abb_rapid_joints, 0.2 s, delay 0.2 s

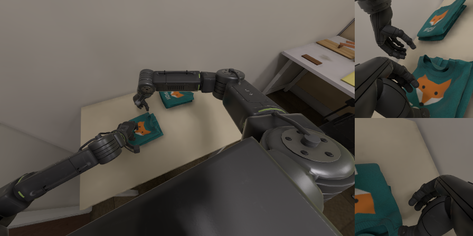R joints 69 30 -81 95 58 -66 34, 536 -43 100, -16 -8 -98, 83 53 -18, 34, tips 13 16 105, 18 62 105, 4 63 105, -11 63 102, -23 64 92. L joints 52 42 -83 131 15 -70 64, 417 38 96, 14 -7 -99, -87 47 -16, 34, tips 12 -16 104, 17 -63 105, 4 -63 105, -10 -64 102, -24 -65 92. Torso joints 693. Base. Camera 117 -31 600, 48 -24 -84, -44 -90 0
T_ROB_R: MoveAbsJ [68.6,29.9,-81.1,94.5,57.8,-66.4,33.9], vmax, fine, tool0;
T_ROB_R: g_MoveTo 33.8;
T_ROB_R: Set_thumb [12.6,16.2,104.5];
T_ROB_R: Set_index [17.7,62.3,105.3];
T_ROB_R: Set_middle [3.7,62.7,105.2];
T_ROB_R: Set_ring [-10.5,62.9,101.8];
T_ROB_R: Set_little [-23.1,64.4,91.9];
T_ROB_L: MoveAbsJ [51.6,42.3,-82.9,131.1,15.4,-70.3,63.8], vmax, fine, tool0;
T_ROB_L: g_MoveTo 34.3;
T_ROB_L: Set_thumb [12.4,-16.0,104.4];
T_ROB_L: Set_index [17.4,-62.7,105.4];
T_ROB_L: Set_middle [3.5,-63.3,104.9];
T_ROB_L: Set_ring [-10.1,-63.5,102.0];
T_ROB_L: Set_little [-23.6,-64.8,91.6];
Set_torso [693.3];
Set_base [0.0,0.0,0.0];

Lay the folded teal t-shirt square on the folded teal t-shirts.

T_ROB_R: MoveAbsJ [69.0,24.4,-82.1,89.9,54.7,-70.9,45.4], vmax, fine, tool0;
T_ROB_R: Set_thumb [12.7,15.9,104.6];
T_ROB_R: Set_index [17.6,62.4,105.3];
T_ROB_R: Set_middle [3.7,62.8,105.1];
T_ROB_R: Set_little [-23.1,64.1,91.9];
T_ROB_L: MoveAbsJ [53.6,34.1,-90.0,130.5,7.2,-82.2,78.8], vmax, fine, tool0;
T_ROB_L: g_MoveTo 34.2;
T_ROB_L: Set_thumb [12.5,-15.8,104.4];
T_ROB_L: Set_ring [-10.1,-63.6,101.9];
T_ROB_L: Set_little [-23.5,-65.0,91.6];
Set_base [-0.2,0.2,0.0];
